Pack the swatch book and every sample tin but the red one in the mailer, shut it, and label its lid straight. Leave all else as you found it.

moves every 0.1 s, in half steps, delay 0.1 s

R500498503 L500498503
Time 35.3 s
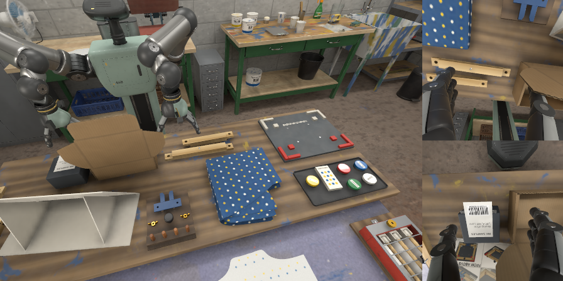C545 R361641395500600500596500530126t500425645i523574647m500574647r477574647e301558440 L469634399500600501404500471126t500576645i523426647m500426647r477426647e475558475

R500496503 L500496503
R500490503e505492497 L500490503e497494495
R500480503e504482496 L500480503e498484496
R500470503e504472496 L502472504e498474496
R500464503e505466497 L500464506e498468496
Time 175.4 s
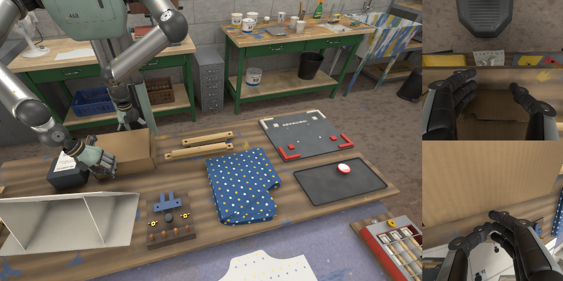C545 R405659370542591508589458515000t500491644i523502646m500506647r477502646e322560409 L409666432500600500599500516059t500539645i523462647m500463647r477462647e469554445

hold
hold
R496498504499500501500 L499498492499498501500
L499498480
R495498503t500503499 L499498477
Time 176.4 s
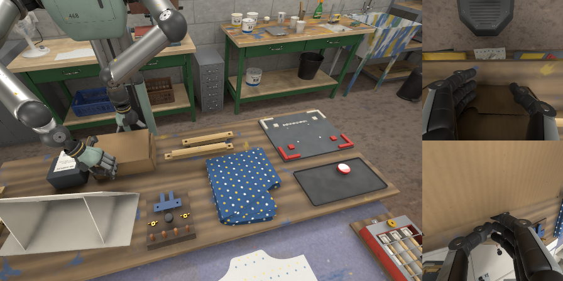C545 R404662371541591506590458515000t500492644i523503646m500506648r477502646e322560409 L409666427500600501599500516059t500539645i523462647m500463647r477462647e468553445

R499500510503498500500 L500478497
R499500510 L500474500
R501502508 L500470500
R502502510503498500500 L499468499
R501502508 L500468497
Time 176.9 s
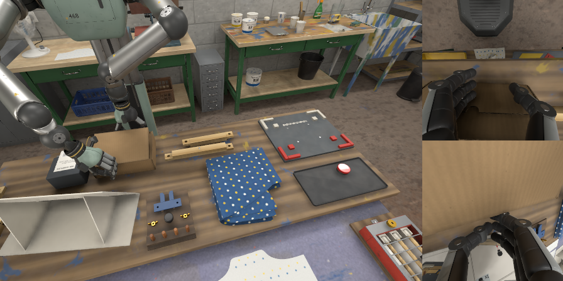C545 R404662371541591508590458515000t500492644i523503646m500506648r477502646e322561409 L409661428500600500599500516059t500539645i523462647m500463647r477462647e469551445

R500504506501500501500 L503474497
L501484499
hold
hold
hold
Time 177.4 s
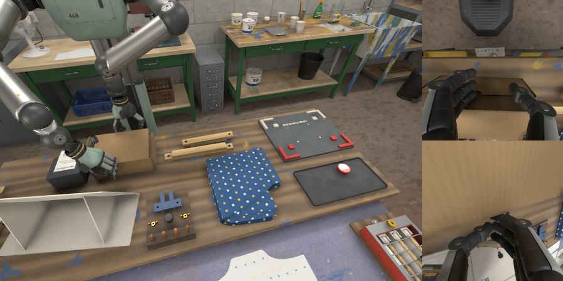C545 R404663371541591509590458514000t500492644i523503646m500506648r477502646e324561410 L409656427500600500599500516059t500539645i523462647m500463647r477462647e470548445

hold
Rt500502499m500497498
hold
hold
Rm500497499
hold
hold
hold
hold
hold
hold
hold
Lr500499499
hold
hold
hold
hold
hold
Lr500500501
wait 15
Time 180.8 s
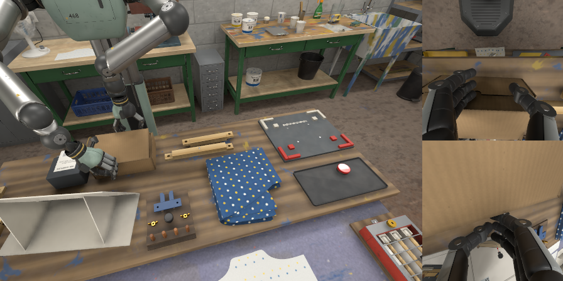C545 R404663371541591509590458514000t500492644i523503646m500506647r477502646e324561410 L409656427500600500599500516059t500539645i523462647m500463647r477462647e470548445

hold
hold
Lr500500499
hold
hold
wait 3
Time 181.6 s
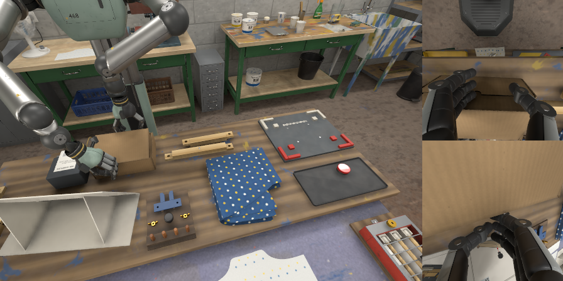C545 R404663371541591509590458514000t500492644i523503646m500506647r477502646e324561410 L409656427500600500599500516059t500539645i523462647m500463647r477462646e470548445

Lr500500501
hold
L499498501500498500500
R497498503499498499500 L490502505
R494496500 L482506508500498500500
R493496499496498499500 L477508511500496500500
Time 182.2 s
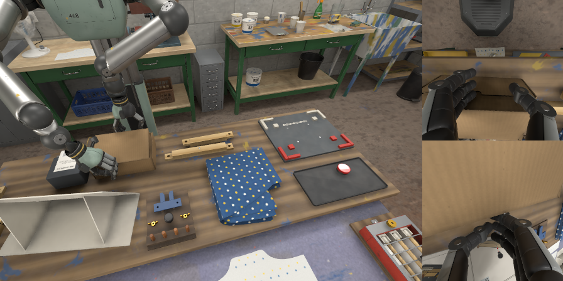C545 R404663371541591509590458515000t500492644i523503646m500506647r477502646e324561410 L408656427500600500599500517059t500539645i523462647m500463647r477464647e470548445

R493496496496498499500m500496499 L475512513r500495501
R494496498499498499500 L479522511501500499500r500491502e474514490
L486532509r500486503e475516492
Rt500503500 L495538506r500480505
L500544503r500477506
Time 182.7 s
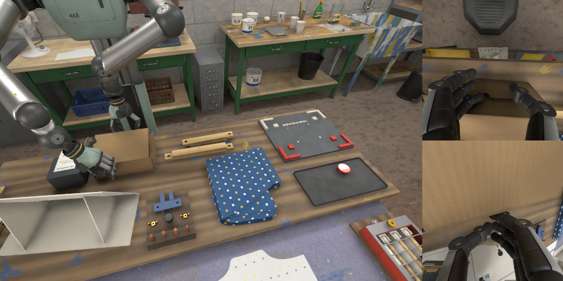C545 R403662371542591508589457517000t500492644i523503646m500506648r477502646e322561409 L404658428499600497598502520059t500539645i523462647m500463647r477478641e467550443

L505542497r500473507
L508540491r500468509
R500500503m500496498 L509538487r500464510
L510536482r500461510
L509536481r500460510
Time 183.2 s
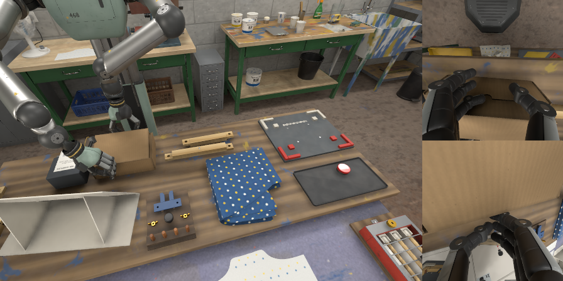C545 R403662371542591508589458517000t500492645i523503646m500506648r477502646e323561410 L403659427497600495598504518059t500539645i523462647m500463647r477481637e467550444

Lr500459510
L506532484r500460509
L506526487r500459508
R499504504 L505516488r500460507
R499504507504498501500 L502508494r500462506
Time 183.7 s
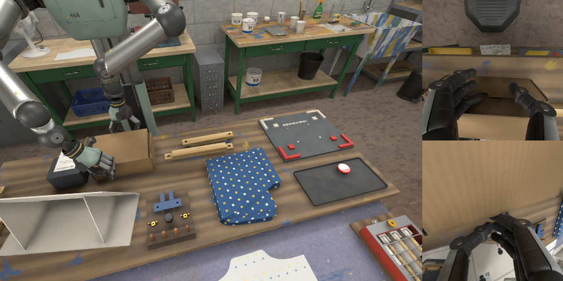C545 R403662370542591507589458517000t500492645i523502646m500506648r477502646e323561410 L404659425497600495598504517059t500539645i523462647m500463647r477474640e468550444

L498498493
R499504510503500500500 L497490495r500472500
R498502511503500500500t500502499m500497498 L497482495r500482500
R499502513i500502501 L496478496t500501500r500487498
Lt500497500i500502499m500502499r500502499
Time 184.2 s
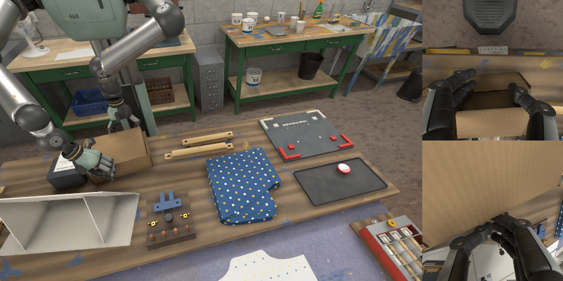C545 R402662369542590510589457515000t500492645i523500645m500506648r477502646e323561409 L404656425499600499598501518058t500538645i523462647m500463647r477446648e467548443

L500494497t500493499i500504499m500504499r500509499
Rt500501499 Lt500492499i500504499r500512500
R499502510 Lr500510500
Rm500496499 Lt500506501i500497501m500497501r500509501
Lt500508501r500513500
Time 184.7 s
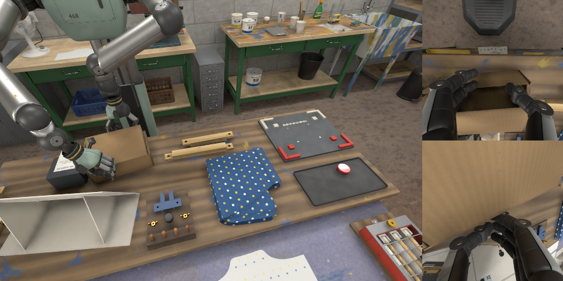C545 R403662370541590510589457516000t500492644i523502645m500507647r477502646e324561410 L404654425500600500598500518048t500532644i523466646m500466646r477449646e466547442

Lm500496500r500515499
Li500498500m500498500r500516499
Rt500502499 Lr500513499
hold
hold
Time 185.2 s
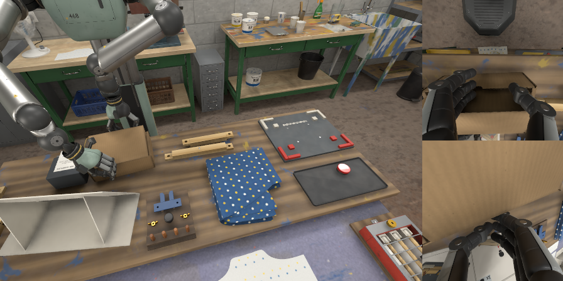C545 R403662370542590510589457516000t500492644i523503646m500506647r477502646e324561410 L404654425500600500598500518059t500539645i523462647m500462647r477463646e466547443

hold
R501502501 L498500511
R504502496500498500500 L496502523499498499500r500504500
R510500495497492500500 L489510525491502495500
R516496500497488500500 L480516520483506493500r500496501e468508488
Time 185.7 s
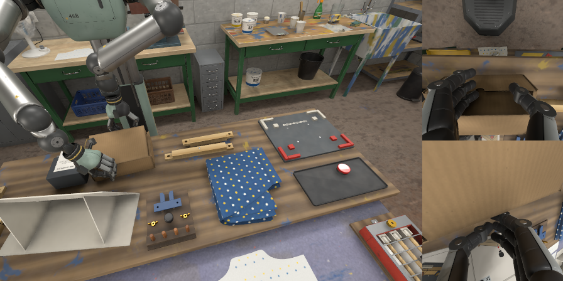C545 R403663370541590511589457516000t500492644i523503646m500506647r477502646e326561410 L403654427500600499598500518060t500539645i523462647m500462647r477468646e466548443

R513496506497488500500 L475522510474510490500r500494501
R509496508497490500500 L474526499470512489500r500494500
R505496510497492500500 L473528497470514489500
R501498511 L476526494470514489500
R498498509 L481522494471512490500r500499500
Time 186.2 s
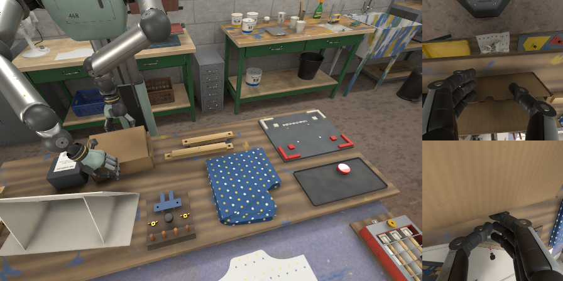C545 R407663370540591513587458526000t500492644i523503646m500506647r477502646e331560411 L397661427508597476599494509060t500539645i523462647m500462647r477463647e454552439

R498498506 L484518491477510493500
R499498504 L495510488487506497500
L503502484
L506498487499500499500
L505498486
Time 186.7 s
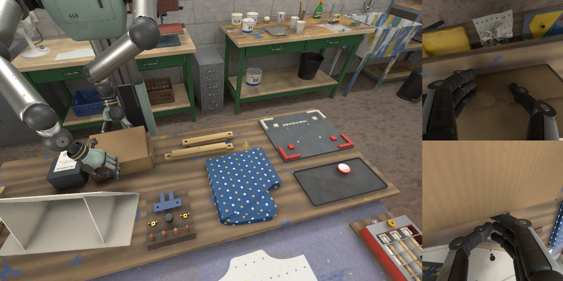C545 R406663371540591513587458526000t500492644i523502646m500506647r477502646e330560410 L394665423511591460599490503060t500539645i523462647m500462647r477462647e446557438

L505498486
L505498483e505488497
L505498486
Lt500502501
hold
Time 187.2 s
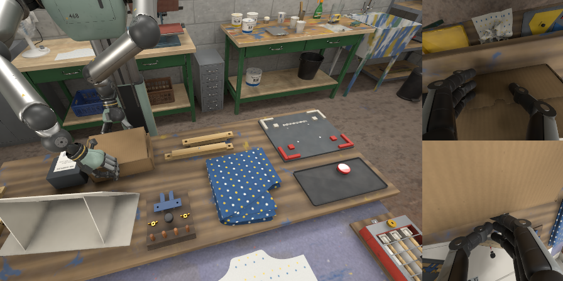C545 R406662370540591512587458526000t500492644i523502645m500506647r477502646e331560410 L395665422511591460599489503059t500538644i523462647m500462647r477461646e446556437

Lr500502501
L504498490t500503501
L504494490
L505490488t500504501r500502500
L504484490t500504500r500503500
R500502516503498500500 L504476493
L504472493t500504500
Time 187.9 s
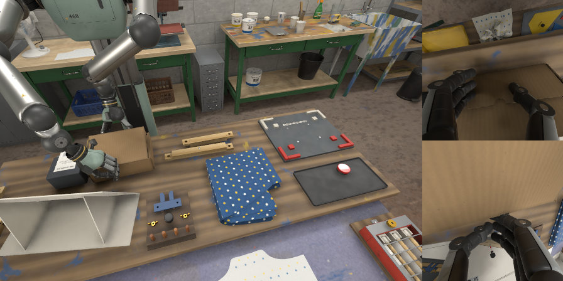C545 R406662369540591512587458525000t500492644i523502645m500506647r477502646e331560410 L395663422511591460599490503059t500539645i523462647m500462647r477461647e446555437

R500504516501498501500 L504472490r500503499
R500506516503498503500 L504472490t500504500
L505474488
L505478488t500504500
R501504517 L505482488
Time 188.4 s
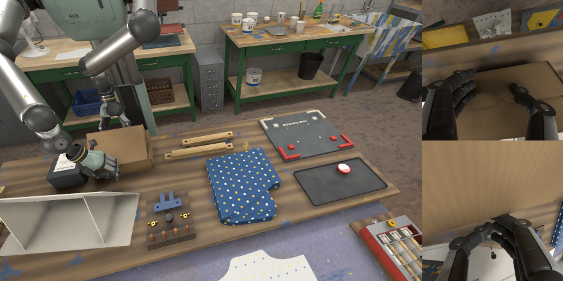C545 R406663369539591514588458524000t500492644i523502645m500506647r477502646e333561411 L395658422511591460599489503060t500539645i523462647m500462647r477462646e447551437

R500504518501498499500
hold
hold
Lt500504500
L505494488
R501502517 L505488488r500503501
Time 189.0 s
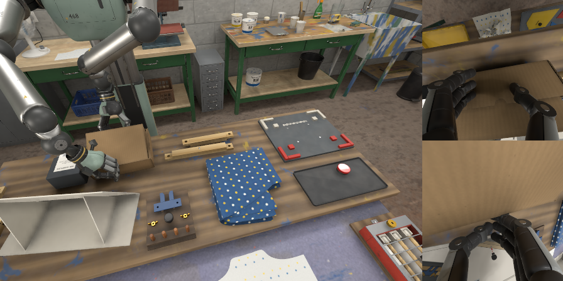C545 R406663369540591514587458524000t500492644i523502645m500506647r477502646e333561411 L395656422511591460599489503060t500540645i523462647m500462647r477462646e447550437

R501504517501496501500 L506480487
L506474484
R501506517503498500500 L507472483
R498508517503498500500 L507470480
R500508518504496501500 L509470478
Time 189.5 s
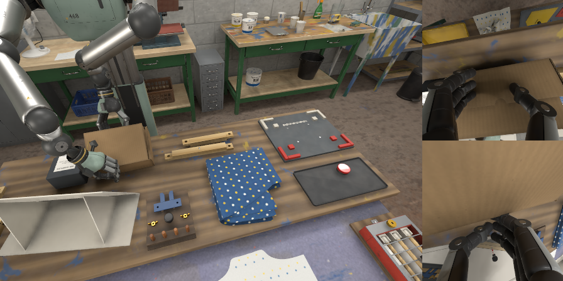C545 R406664369539591515588458523000t500492644i523502645m500506647r477502646e336562412 L395652421511591460599490503060t500540645i523462647m500462647r477462647e448547436

R500510518 L510470474e511472499
R501512520503496500500 L511472472t500504501r500503500e510474501
R501510520503498500500 L511476472e511472499
R500510521 L510480474e506470500
R500510521 L508486475r500503500e507476498
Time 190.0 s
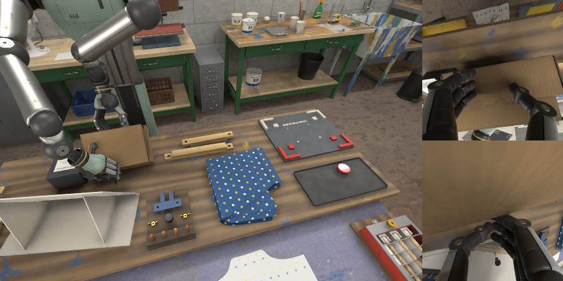C545 R406667369539591517588458522000t500492644i523502646m500506647r477502646e341564414 L396644417511591460599489502060t500540645i523462647m500462647r477462646e449540436

R501508520 L509492478e503478500
L509498481
R500504521 L509500484
L508500485
hold
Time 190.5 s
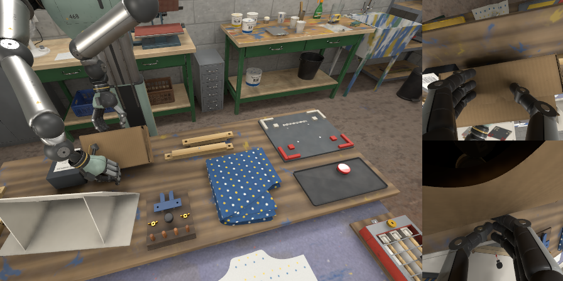C545 R406668369538591518588459522000t500492644i523501645m500506647r477502646e343565415 L397641415511591459599489502061t500541645i523462647m500462647r477462646e449535436

Lt500502501r500502501
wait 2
R503500521 L505508491
R503498521 L505510494r500502502
R501494520 L503516500t500502500
R501490517501496499500 L502524504
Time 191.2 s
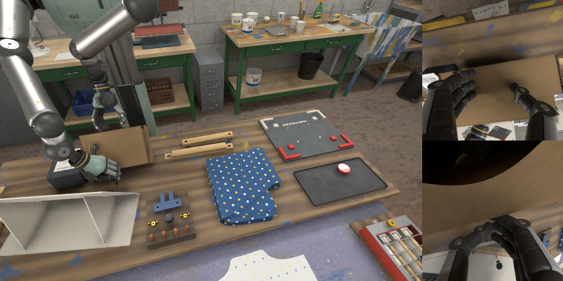C545 R406668369538591518588459522000t500492644i523501645m500506647r477502646e342565415 L397641415511591459599489502061t500540645i523462647m500462647r477462646e449535436

R501488517 L502530504t500501500
R501486514499496499500 L502538504
R501488514497498497500 L503542503
R501488514497498497500 L504544501
R501490517 L504544498r500502501
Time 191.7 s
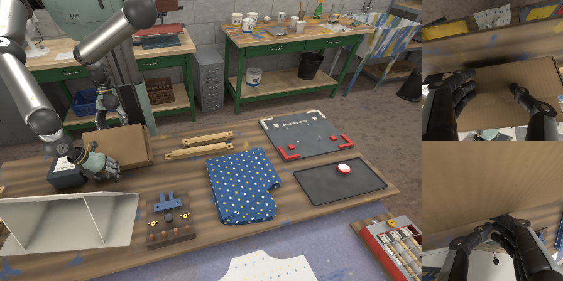C545 R406665370539591516588458523000t500492644i523501645m500506647r477502646e338563413 L395648420510591459599490503060t500540645i523462647m500462647r477462647e446541435

R501492517497498500500 L504544496
R500494518496498499500 L505538494e493522502
R500496518 L505532491
R500498518499496499500 L504528490r500503500
R501498517499496499500 L505524488
